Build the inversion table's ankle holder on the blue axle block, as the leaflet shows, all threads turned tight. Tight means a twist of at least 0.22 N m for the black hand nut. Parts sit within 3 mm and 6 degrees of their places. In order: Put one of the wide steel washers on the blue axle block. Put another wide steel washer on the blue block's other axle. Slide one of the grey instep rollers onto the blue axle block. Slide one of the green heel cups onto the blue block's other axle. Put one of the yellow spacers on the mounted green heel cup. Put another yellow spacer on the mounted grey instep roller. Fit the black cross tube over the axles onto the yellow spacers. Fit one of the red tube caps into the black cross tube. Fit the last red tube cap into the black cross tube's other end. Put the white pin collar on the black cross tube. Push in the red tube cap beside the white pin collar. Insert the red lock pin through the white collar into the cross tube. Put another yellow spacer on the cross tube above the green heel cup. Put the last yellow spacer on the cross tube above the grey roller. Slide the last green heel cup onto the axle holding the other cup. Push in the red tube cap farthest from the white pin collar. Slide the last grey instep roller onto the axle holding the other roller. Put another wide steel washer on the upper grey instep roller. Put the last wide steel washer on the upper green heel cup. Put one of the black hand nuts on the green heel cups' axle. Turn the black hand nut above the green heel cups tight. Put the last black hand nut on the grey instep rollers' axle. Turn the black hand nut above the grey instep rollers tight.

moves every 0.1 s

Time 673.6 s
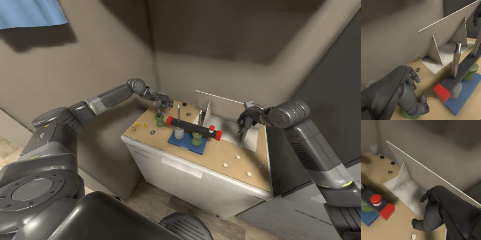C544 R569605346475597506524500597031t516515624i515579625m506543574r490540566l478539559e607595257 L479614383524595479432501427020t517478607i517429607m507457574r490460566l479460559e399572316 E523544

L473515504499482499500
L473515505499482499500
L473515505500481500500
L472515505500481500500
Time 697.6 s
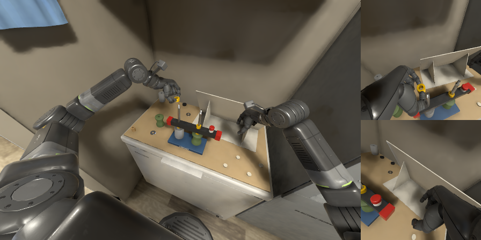C544 R569605346475597506524500597031t516515624i515579625m506543574r490540566l478539559e607595257 L495583370546587480459500409009t518470607i518438608m507455563r490458556l478458551e401571318 E523544

L502499495
L503499494501499500500
L503500494
L503500494501499501500
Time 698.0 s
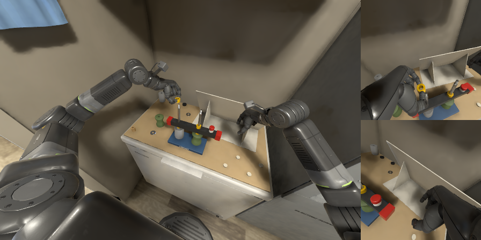C544 R569605346475597506524500597031t516515624i515579625m506543574r490540566l478539559e607595257 L496583368546587481460501408009t518470607i518438608m507455563r490458556l478458551e400571318 E523544

L503500494501500501500
L504500494
L504500494501500500500
L503501494
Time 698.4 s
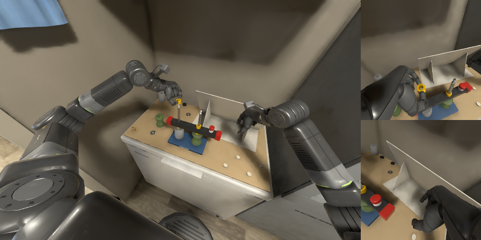C544 R569605346475597506524500597031t516515624i515579625m506543574r490540566l478539559e607595257 L497584366545587482460501408009t518470607i518438608m507455563r490458556l478458551e400572318 E523544

L501503496
L500504498
L500503499
L501503499
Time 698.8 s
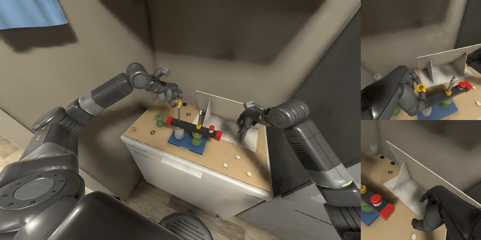C544 R569605346475597506524500597031t516515624i515579625m506543574r490540566l478539559e607595257 L497586366545587482460502408009t518470607i518438608m507455563r490458556l478458551e400572317 E523544

L501504499
L501504499
L500504499
L500504498
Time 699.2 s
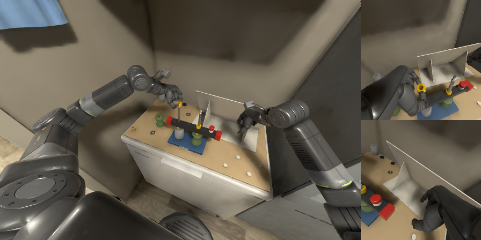C544 R569605346475597506524500597031t516515624i515579625m506543574r490540566l478539559e607595257 L497588366545587482460502408009t518470607i518438608m507455563r490458556l478458551e399573317 E523544

L500504498
L501504498
L501504499
L501503499
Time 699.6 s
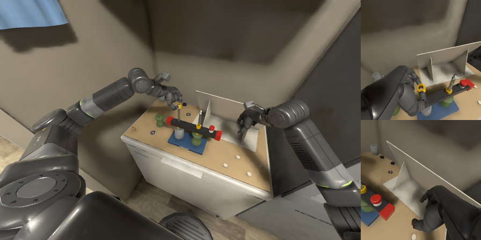C544 R569605346475597506524500597031t516515624i515579625m506543574r490540566l478539559e607595257 L497590366545587482460502408009t518470607i518438608m507455563r490458556l478458551e399574317 E523544

L500502499
L500501498
Lt499492495r500499500
hold
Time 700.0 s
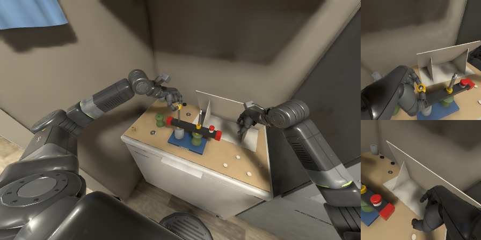C544 R569605346475597506524500597031t516515624i515579625m506543574r490540566l478539559e607595257 L497592366545587482460502408009t518470607i518437608m507455563r490458556l478458551e399574316 E523544

hold
L501509499e498500499
L501520499
L500529499
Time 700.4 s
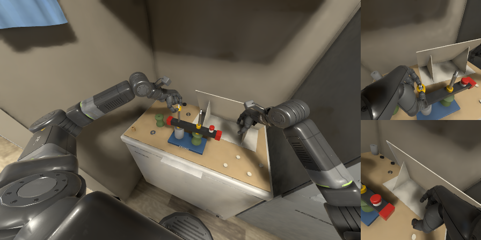C544 R569605346475597506524500597031t516515624i515579625m506543574r490540566l478539559e607595257 L497595366545587482460502408009t517470607i518437608m507455563r490457556l478458551e398574316 E523544

L501533499501499500500
L501536499
L501533499
L500525499
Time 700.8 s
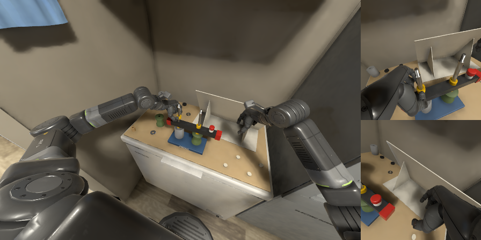C544 R569604346475597506524500597031t516515624i515579625m506543574r490540566l478539559e607595257 L497610366545587483461502408009t517470607i518437608m507455563r490457556l478458551e397578313 E523544

L500516499
L501507499
hold
hold
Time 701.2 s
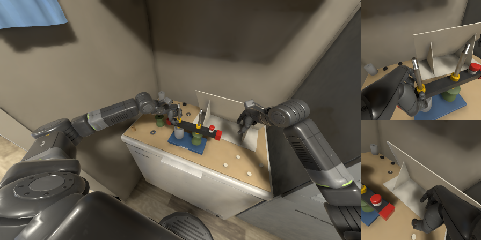C544 R569604346475597506524500597031t516515624i515579625m506543574r490540566l478539559e607595257 L497614366546587483461502408009t517470607i518437608m507455563r490457556l478458551e397580313 E523544

Lt500494497i501508496
Lt500498499i500503499
Lt500501500i500499500
Lt500502500
Lt500502500i500498500
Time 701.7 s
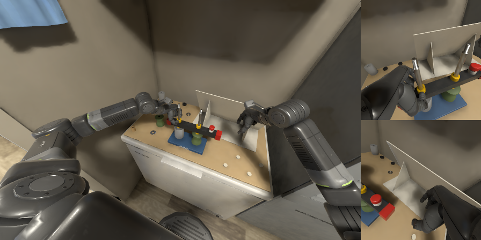C544 R569604346475597506524500597031t516515624i515579625m506543574r490540566l478539559e607595257 L497614366546587483461502408011t517472607i518436608m507455563r490457556l478458551e397580313 E523544

Lt500503500i500497500
Lt499506501i499494500m500501502r500501501l500501501
Lt499507500i499493500m500501506r500501504
L500499498t500503499i499495499m500502507l500501504
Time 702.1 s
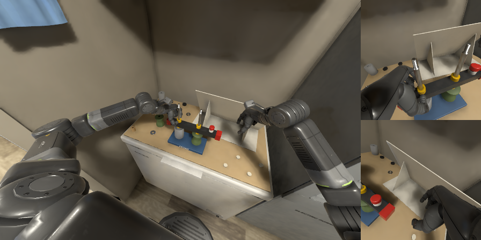C544 R569604346475597506524500597031t516515624i515579625m506543574r490540566l478539559e607595257 L497614366546587483461502408021t516478607i517429608m507456567r490458559l478459552e397580312 E523544

Lm500501507r500501507l500501503
Lm499500506l501501506
Lr500501505
L500498499l501501504
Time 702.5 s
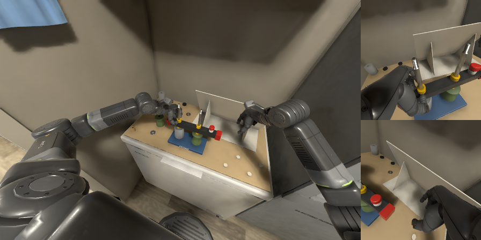C544 R569604346475597506524500597031t516515624i515579625m506543574r490540566l478539559e607595257 L497615366545587483461502408021t517478606i517428607m506457574r490460565l479461558e397580312 E523544

L496496501l500500502
L492494503
L491494503l500500501
L492495502
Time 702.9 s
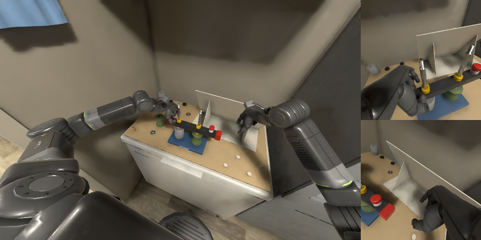C544 R569604346475597506524500597031t516515624i515579625m506543574r490540566l478539559e607595257 L494613367545587483461502408021t517478606i517428607m506457574r490460566l479461560e396578312 E523544

L495496501
hold
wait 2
Lt500500501i500499502m500500501
Lt501505509i500492511m500499512r500501505l500500501
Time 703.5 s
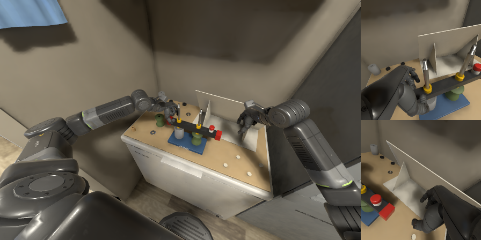C544 R569604346475597506524500597031t516515624i515579625m506543574r490540566l478539559e607595257 L493612368545587483461502408021t517478606i517428608m506457574r490460566l479461560e395578311 E523544

Lt501517517i501480517m499488533r499499525l501503513
Lt501528516i503473514m498461547r496473550l499491537
Lt497528507i504480506m499441537r496439548l494459546
Lt498517500i504491500m499457518r498440528l492438529
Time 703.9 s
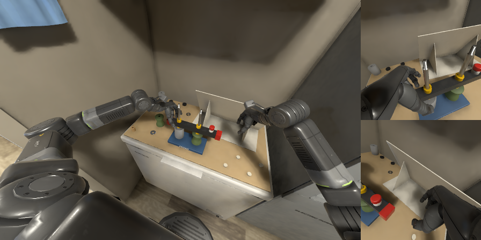C544 R569604346475597506524500597031t516515624i515579625m506543574r490540566l478539559e607595257 L494611368546587484461503408080t517505625i519399626m504421624r488442613l478451599e395578311 E523544

L499504498t498508498i502495499m500476501r500448508l495449506
Lm500489499r501480498l498472494
Lm500493499r500494499l500489495
hold
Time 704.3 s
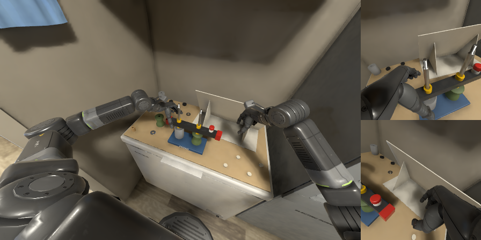C544 R569605346475597506524500597031t516515624i515579625m506543574r490540566l478539559e607595257 L493613368545587483461502408096t515512623i521396625m504396625r488392622l473401605e395578311 E523544

Lt500499501i500501501m500501500r500502500l499501501
L495499501500502500500t500493502i500506501m500507500r500507500l499507504
L486501506500504500500t500488502i500512501m500512500r500512500l500510505
L475504511500506500500t500486501i500512500m500512500r500511500
